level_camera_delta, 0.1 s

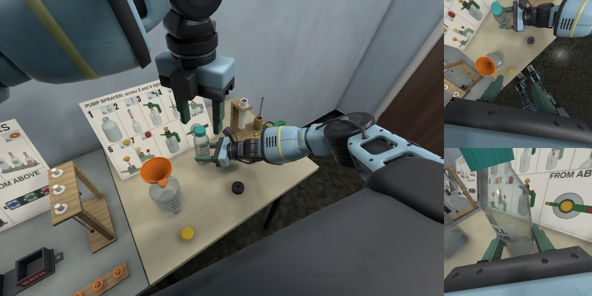R -83 567 495, -93 31 21, 22 -2 98, 55. L -40 237 287, 0 100 2, 91 0 -42, 60. Base. Head -24 47. Camera 1385, 0 74 68, 100 0 0

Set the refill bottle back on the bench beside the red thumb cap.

R501502499500500500491 L500500500 B500500500 E500500
